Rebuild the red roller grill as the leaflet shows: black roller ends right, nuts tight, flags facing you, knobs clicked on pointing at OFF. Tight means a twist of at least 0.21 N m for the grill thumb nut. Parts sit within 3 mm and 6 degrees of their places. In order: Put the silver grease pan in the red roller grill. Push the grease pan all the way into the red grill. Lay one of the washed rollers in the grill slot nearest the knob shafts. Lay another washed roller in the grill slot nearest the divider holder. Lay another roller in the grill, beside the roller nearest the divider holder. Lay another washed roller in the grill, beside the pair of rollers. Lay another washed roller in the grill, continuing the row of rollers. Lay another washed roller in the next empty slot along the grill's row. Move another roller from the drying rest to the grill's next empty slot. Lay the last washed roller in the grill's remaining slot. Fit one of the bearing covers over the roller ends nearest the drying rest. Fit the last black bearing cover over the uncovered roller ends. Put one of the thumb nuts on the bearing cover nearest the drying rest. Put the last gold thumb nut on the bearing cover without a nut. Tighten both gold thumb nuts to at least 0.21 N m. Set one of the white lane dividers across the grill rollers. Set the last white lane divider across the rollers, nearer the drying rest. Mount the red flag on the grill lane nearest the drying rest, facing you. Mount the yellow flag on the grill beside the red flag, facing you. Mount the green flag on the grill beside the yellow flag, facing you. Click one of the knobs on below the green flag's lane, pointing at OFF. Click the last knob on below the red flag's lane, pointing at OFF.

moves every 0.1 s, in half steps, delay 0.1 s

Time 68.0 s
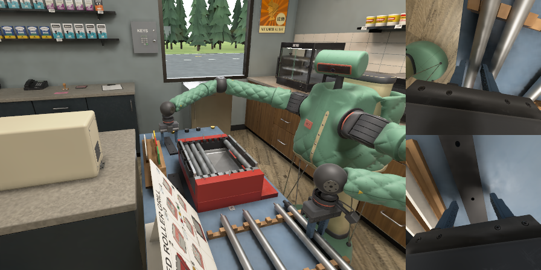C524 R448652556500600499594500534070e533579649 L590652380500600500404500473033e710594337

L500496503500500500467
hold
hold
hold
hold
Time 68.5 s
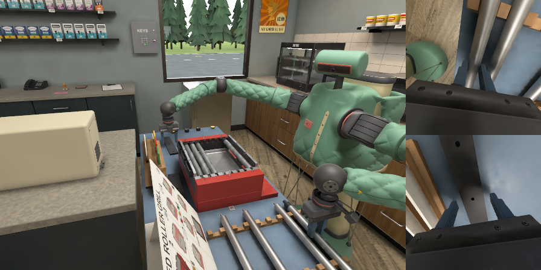C524 R448652556500600499594500534070e533579649 L590652380500600500404500473024e709594337

hold
L503474503
L502446504
L495416509499500502500e480474499
L487392515497500503500e469462496
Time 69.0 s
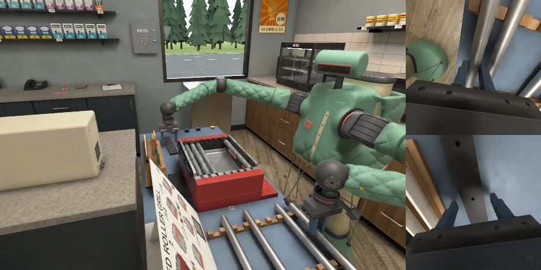C524 R448652556500600499594500534070e533579649 L590647380500600500404500473024e710594337

L471386533498500506500e449448495
L454392553498500509500e430436495
L437408570497500513500e418424497
L426426582496500517500e404422504
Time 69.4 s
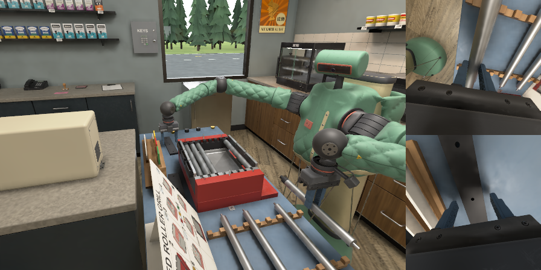C524 R448652556500600499594500534070e533579649 L584624387496600499404495473024e701584336

L418442593494500519500e394418509
L416460596494500519500e389422515
L410470600494502522500e381424524
L409480601494502522500e380432528
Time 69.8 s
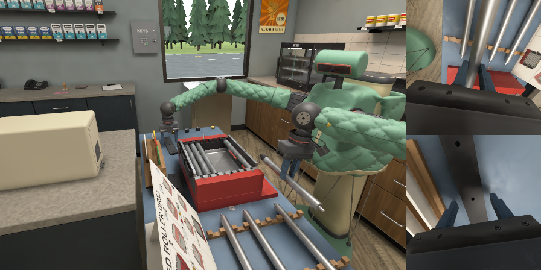C524 R448652556500600499594500534070e533578649 L567611405483598494406482473024e681567338

L409486601494500522500e380436534
L408492603496500523500e375442543
L410496600496502520500e376452548
L409498601494502522500e372458556
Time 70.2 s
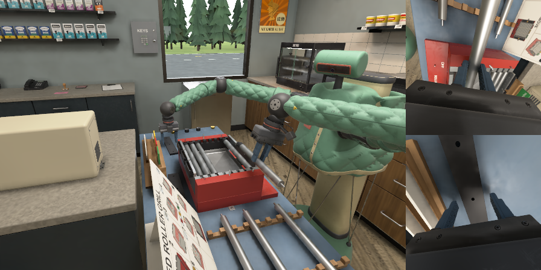C524 R448652556500600499594500534070e533578649 L546609427468594490409467474024e656552346

L408500600494500522500e371464563
L408506600494500522500e373472567
L409512598494502522500e373482572
L413520597494502522500e377494574
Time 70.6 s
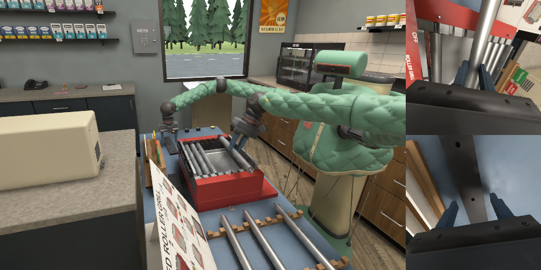C524 R447652556500600499594500534070e533578650 L529609446456589487414455476024e630543359

L426532582497500519500e393504568
L443544565497500516500e410516557
L468544533e440526532
L489542512e464530511
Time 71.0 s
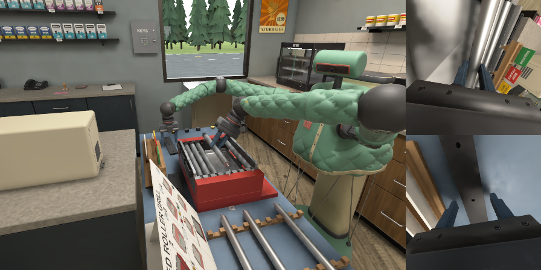C524 R447652557500600499594500534070e533578650 L510616467444581484422441478024e609541374

L501522498e482522503
L503506497e489514501
Le492510501
hold
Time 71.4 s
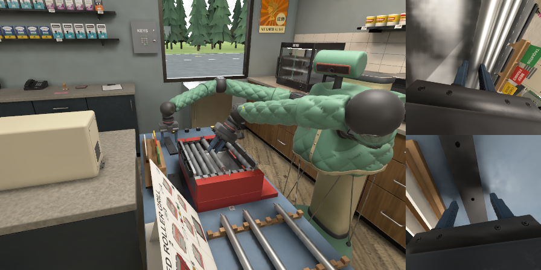C524 R448652556500600499594500534070e533578650 L508622469443580484423440478024e605544375

L503498500500500503500
hold
L503502497
L503512497
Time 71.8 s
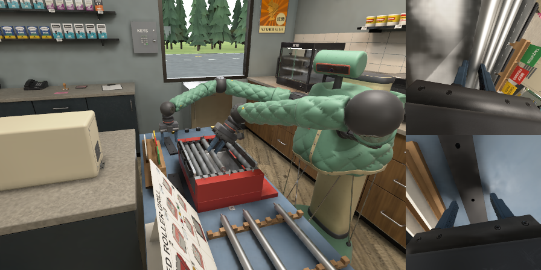C524 R447652557500600499594500534070e533578650 L508622469442580484423440478024e605545375

L503518497
L503522497
L503514497
L504504498
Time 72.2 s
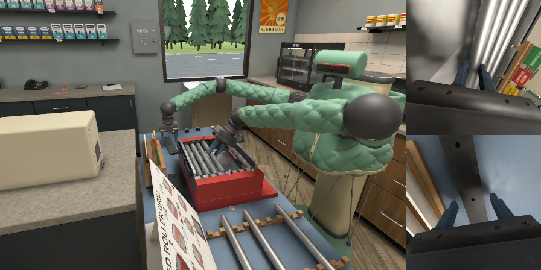C524 R447652557500600499594500534070e533578650 L508627469442580484423440478024e604547374

hold
hold
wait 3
L503498497
hold
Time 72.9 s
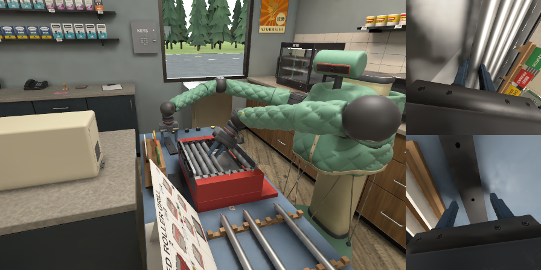C524 R447652557500600499594500534070e533578650 L508627468442580484423439478024e604547374

L503498497
Le493502505
hold
L501498498501500498510
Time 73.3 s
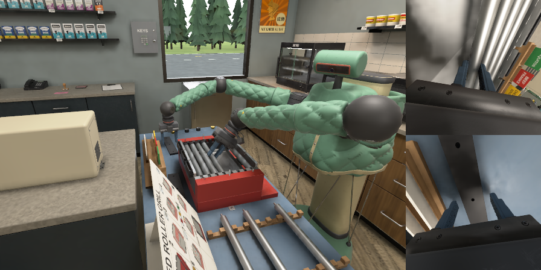C524 R448652557500600499594500534070e533578650 L508627468442580484423439478024e604547374

L501498498501500498505
hold
hold
L504498498
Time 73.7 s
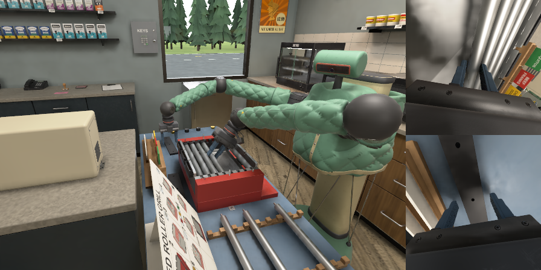C524 R447652557500600499594500534070e533578650 L508628468442580484423440478029e604547374

hold
hold
hold
L513480503
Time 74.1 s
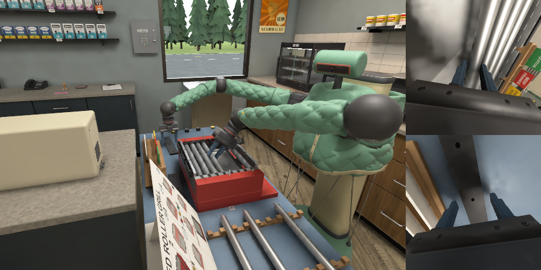C524 R448652557500600499594500534070e533578650 L508628468442580484423440478029e604547374

L522462506
L523456504
L520458499500500500504
L513458485500500497500
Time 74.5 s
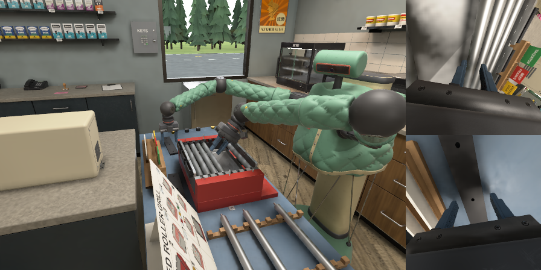C524 R448652557500600499594500534070e533578650 L512621469442580484423440478029e607544374

L510456464502500494500e529490485
L512458431504500490500
L516466403505500486500
L516474384506500481500e569526446
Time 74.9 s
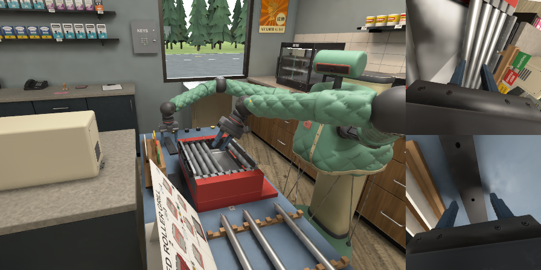C524 R447652557500600499594500534070e533578650 L514613461446583485420444478033e616541368

L517482377506500478500e567526450
L519490381504500480500e557532456
L519494381504500480500e553534461
L517496377506498481500e549534465
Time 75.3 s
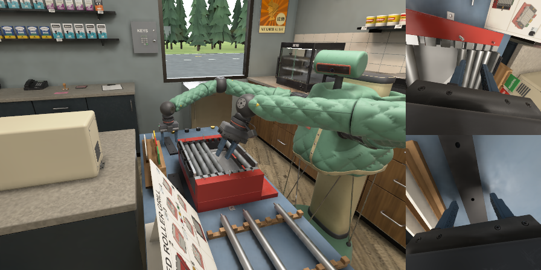C524 R448652557500600499594500534070e533578650 L517609432460591489412459476033e632547356

L517498380506498481500e541532472
L520500380504500480500e534530476
L519502378504500480500e527528481
L519504378506500478500e522526484
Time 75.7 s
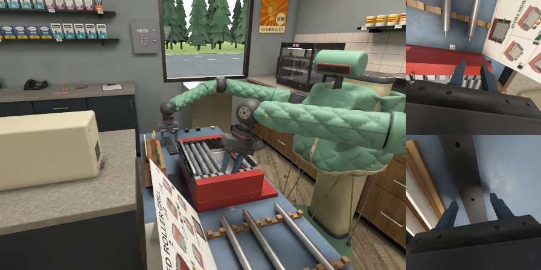C524 R448652556500600499594500534070e533578650 L521610405475596493407474474033e645553349

L519508378506500478500e513526488
L519514378504500480500e505524491
L518520385503500481500e500520494
L517528398503498481500e493520496
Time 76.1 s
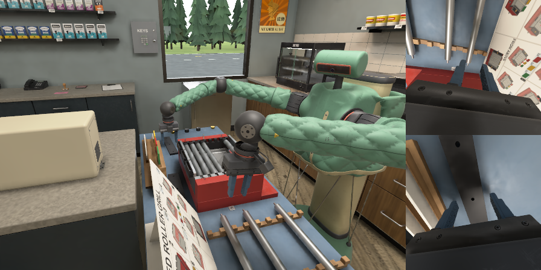C524 R448652556500600499594500534070e533578650 L525613378490599498404490474033e652559345

L514534417502498486500e486520498
L509536447501500490500e482518500
L505532473e480514501
L502516491
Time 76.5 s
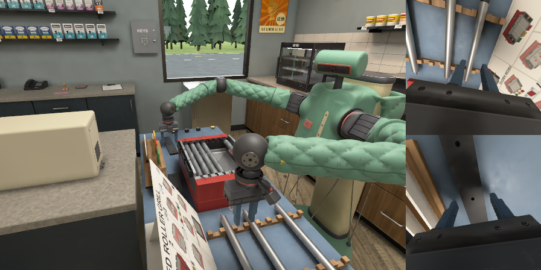C524 R448652556500600499594500534070e533578650 L527621362500600500404500473033e653563343

hold
hold
hold
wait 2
L500496506
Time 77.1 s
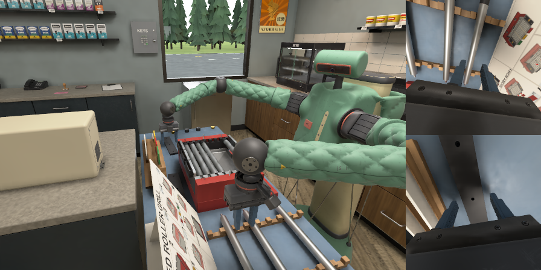C524 R448652556500600499594500534070e533578650 L527623361500600500404500473033e653564343

hold
L502496504
hold
hold
L502522504
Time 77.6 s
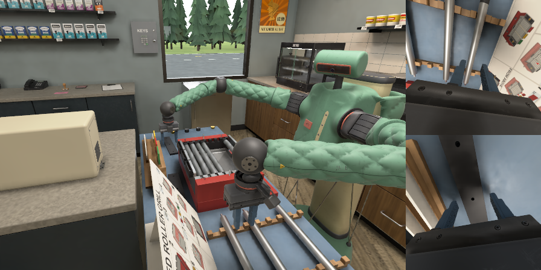C524 R448652556500600499594500534070e533578650 L527623362500600500404500473033e653564343

L502550504
L503580503e479524500
L503592503e476526500
L503578503e476528500
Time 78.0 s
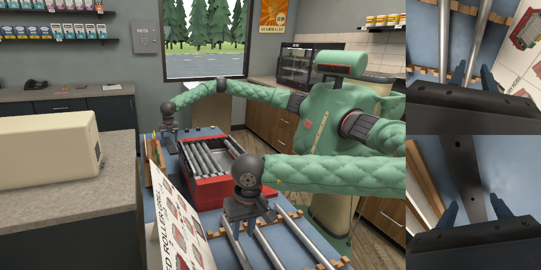C524 R448652556500600499594500534070e533578650 L527636362500600500404500473033e652567342

L502556501e477522502
L502536501e479516503
L500524503e478510504
L502520504
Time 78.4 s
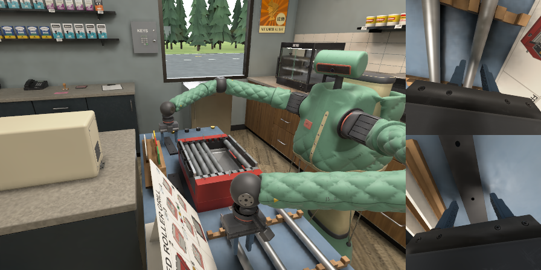C524 R448652556500600499594500534070e533578650 L527648362500600500404500473033e651572342

L500516503
L502508501
L502500501
hold
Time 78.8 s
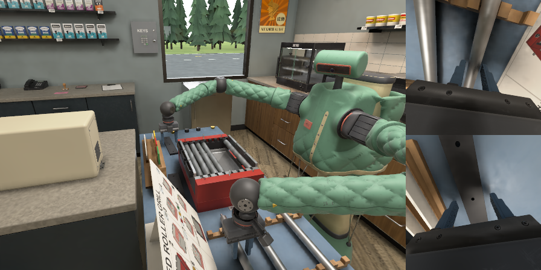C524 R448652556500600499594500534070e533578650 L527652362500600500404500473033e651573342

L502496501500500500467
hold
hold
hold
hold
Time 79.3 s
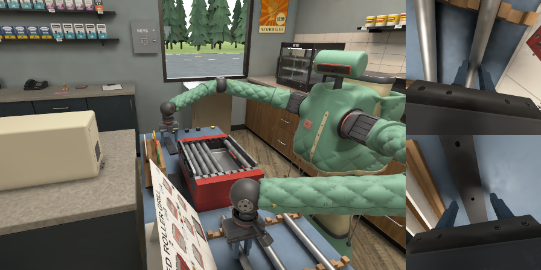C524 R448652556500600499594500534070e533578650 L527652362500600500404500473024e651573342

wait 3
L503474503
L502448504500498500500
L502420507500496500500e488476508
L502402513501492498500e485466511
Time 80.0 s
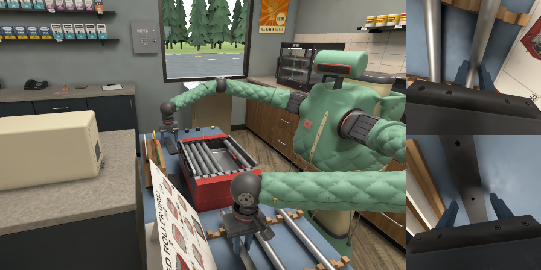C524 R448652556500600499594500534070e533578650 L527645362500600500404500472024e651572342

L501390530501480496500e476458516
L499388547501464493500e467458519
L497402564505452491500e459458523
L497418577508442491500e455460524
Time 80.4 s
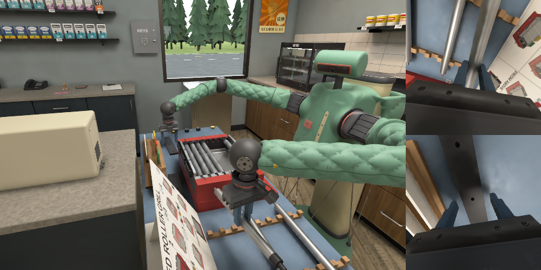C524 R448652556500600499594500534070e533578650 L527623370503600502412504453024e651563344

L497442580509438489500e456468523
L497456582509436489500e458474521
L498470581509438492500e466480518
L496478584511438494500e470484516
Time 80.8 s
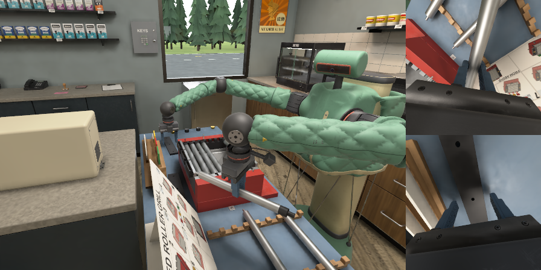C524 R448652556500600499594500534070e533578650 L526611387507599511444513418024e646556348

L494486583512438495500e473490513
L494488583513436498500e477490512
L494492583514436499500e481490510
L491494583513438501500e484490510
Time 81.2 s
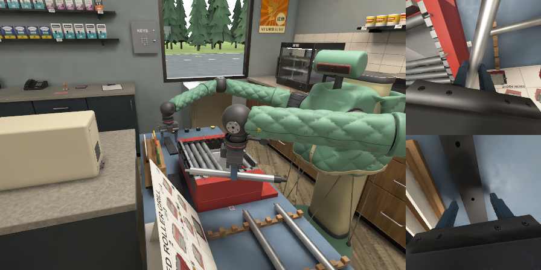C524 R448652556500600499594500534070e533578650 L524609405503598522488522403024e643552350

L491496580514438502500e484490510
L491496580513438503500e486488509
L491494580513436506500e487484512
L491496580513436506500e484478515
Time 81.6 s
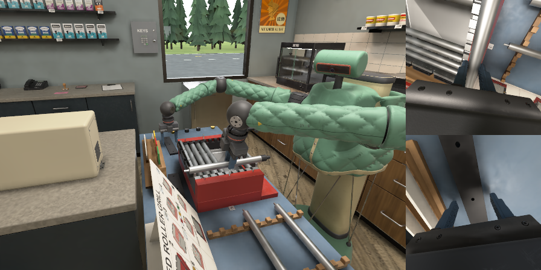C524 R448652556500600499594500534070e533578650 L522609420491595528528530409024e643548351

L491496577512438508500e480472520
L490496576511438509500e476460527
L491498574509438511500e471450536
L490498576506438511500e465438546
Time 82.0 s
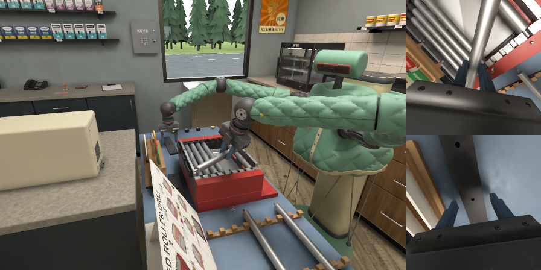C524 R448652556500600499594500534070e533578650 L520609439470592527569540439024e642541355

L491500572505440512500e459430560
L492502567505442512500e454426568
L494502564504444511500e446426577
L496506563504444511500e434452573
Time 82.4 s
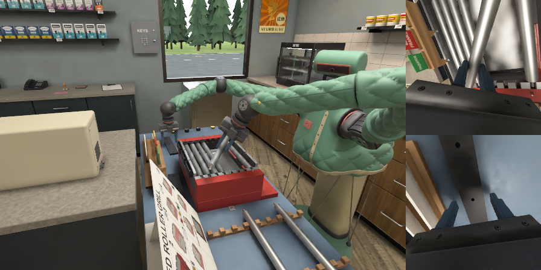C524 R448652557500600499594500534070e533578650 L517609454453588512584548477024e636525367

L496508550502456510500e436490545
L499506528500474506500e450512520
L501504511502484504500e462516510
L502502510502488504500e467516508
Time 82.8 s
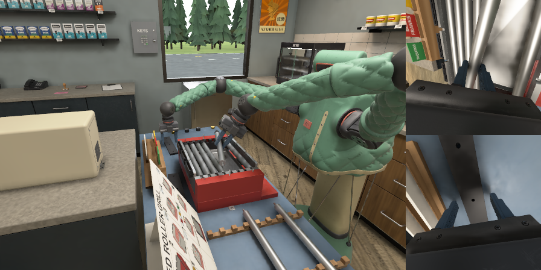C524 R447652557500600499594500534070e533578649 L516612463447585499585553501024e627518377

L502502513499488504500e467514511
L501504517499488502500e461526506
L503506521499490502500e449572479
L502506515500490503500e443618456
